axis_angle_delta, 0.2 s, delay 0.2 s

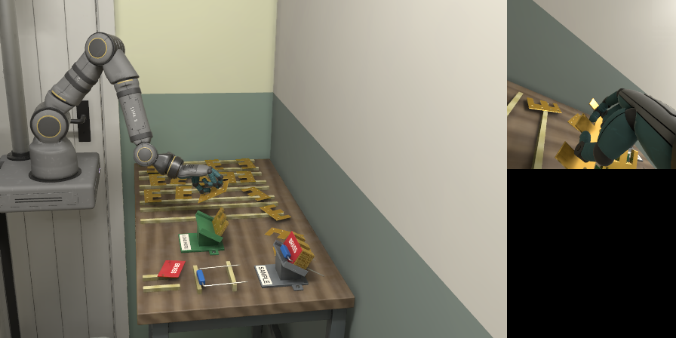R 513 -170 952, 55 2 -83, 76 -42 49, 10, tips 14 22 91, 15 53 92, 5 37 53. Base. Camera 321 -1751 1626, 17 92 -36, 98 -17 3

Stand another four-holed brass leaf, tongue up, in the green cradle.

position: 0.6 -5.3 1.6; rotation: 0.59 -0.30 -0.74 29.8; gripper: 0.0; thumb: 0.0 0.6 -0.3; index: 0.1 -0.8 -0.3; middle: 0.0 0.0 0.0
base: 0.0 0.0 0.0
